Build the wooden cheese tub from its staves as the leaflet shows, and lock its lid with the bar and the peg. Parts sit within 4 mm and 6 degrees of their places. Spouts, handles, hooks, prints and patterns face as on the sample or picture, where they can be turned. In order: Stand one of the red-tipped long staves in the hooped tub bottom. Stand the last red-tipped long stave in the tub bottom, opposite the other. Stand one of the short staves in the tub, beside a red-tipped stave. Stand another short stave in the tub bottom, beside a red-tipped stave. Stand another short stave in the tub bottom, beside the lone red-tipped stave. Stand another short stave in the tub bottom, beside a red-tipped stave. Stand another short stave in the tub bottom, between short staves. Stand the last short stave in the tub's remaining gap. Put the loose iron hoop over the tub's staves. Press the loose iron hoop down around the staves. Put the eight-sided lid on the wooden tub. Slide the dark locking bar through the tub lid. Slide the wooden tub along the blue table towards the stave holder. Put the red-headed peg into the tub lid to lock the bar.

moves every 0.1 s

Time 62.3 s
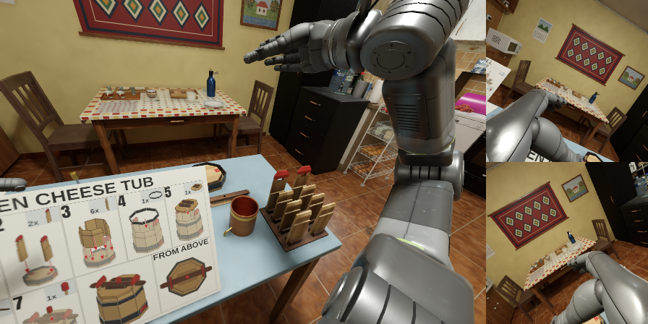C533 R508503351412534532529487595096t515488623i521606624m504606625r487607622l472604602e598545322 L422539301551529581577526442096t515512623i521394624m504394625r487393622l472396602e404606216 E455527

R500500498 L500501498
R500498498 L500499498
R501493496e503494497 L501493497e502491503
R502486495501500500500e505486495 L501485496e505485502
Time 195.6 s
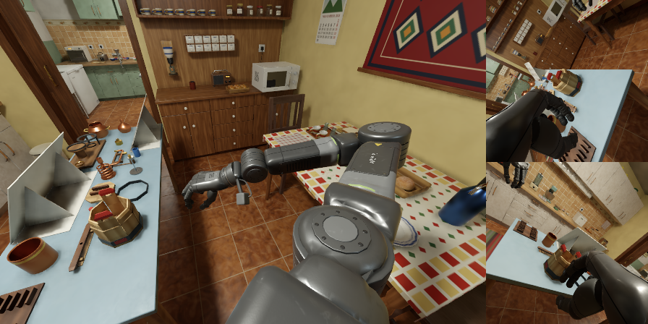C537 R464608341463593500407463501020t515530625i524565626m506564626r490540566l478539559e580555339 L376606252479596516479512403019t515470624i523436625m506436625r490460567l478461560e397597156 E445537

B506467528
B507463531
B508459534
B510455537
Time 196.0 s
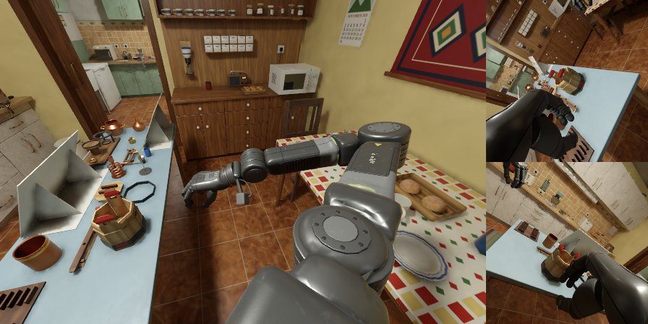C537 R464608341463593501407463500020t515530625i524565626m506564626r490540566l478539559e581555338 L376606252479596516479512403019t515470624i523436625m506436625r490460567l478461560e397597157 E445537

B510452540
B511450542
B512447544
B512443547
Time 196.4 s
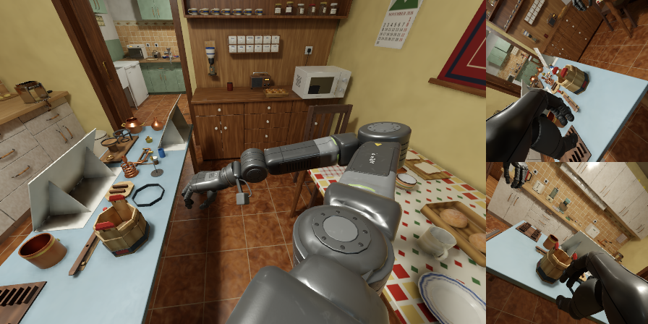C537 R464608341463593501407463500020t515530625i524565626m506564626r490540566l478539559e581555337 L376606252479596516479512403019t515470624i523436625m506436625r490460567l478461560e396597156 E445537

B513441549
B513440550
B514438552
B514436553
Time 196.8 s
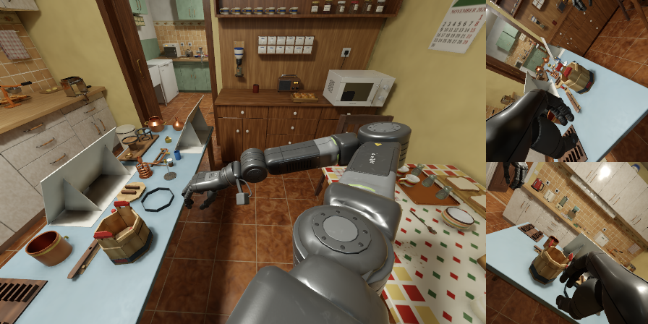C537 R464608340463593501407463501020t515530625i524565626m506564626r490540566l478539559e580555336 L376606252479596516479512403019t515470624i523436625m506436625r490460567l478461560e396597156 E445537

B515435554
B515435554
B515436554
B515435555
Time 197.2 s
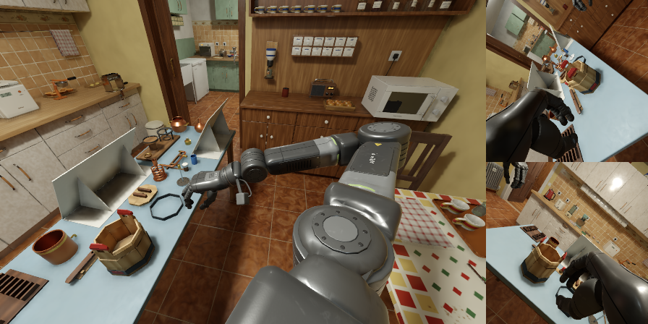C537 R464608340463593500407463501020t515530625i524565626m506564626r490540566l478539559e580555341 L376606252479596516479511403019t515470624i523436625m506436625r490460567l478461560e398597156 E445537

B515435555
B514435554
B514437552
B514438551
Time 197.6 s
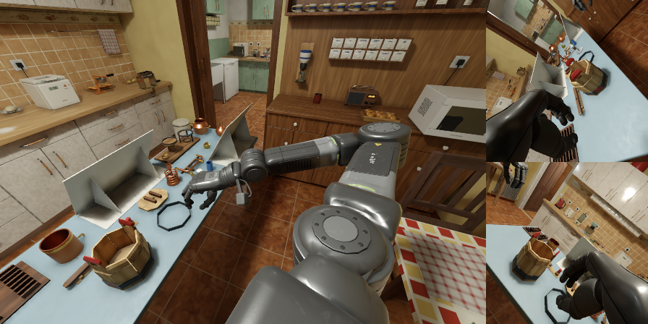C537 R464608340463593500407463501020t515530625i524565626m506564626r490540566l478539559e580555336 L376606252479596516479511403019t515470624i523436625m506436625r490460567l478461560e395597155 E445537

B513439551
B513442549
B512444547
B512446545
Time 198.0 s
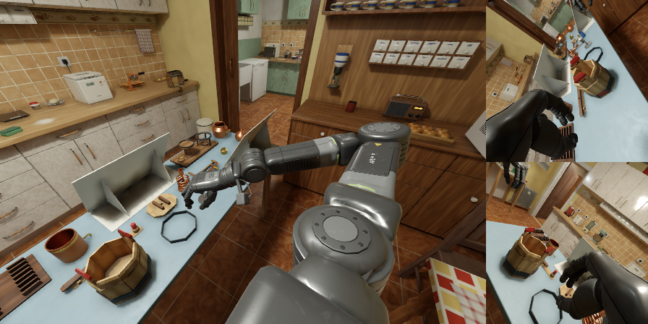C537 R464608340463593500407463501020t515530625i524565626m506564626r490540566l478539559e580555341 L376606252479596516479511403019t515470624i523436625m506436625r490460567l478461560e399597156 E445537

B511450541
B510452539
B509456537
B508459534
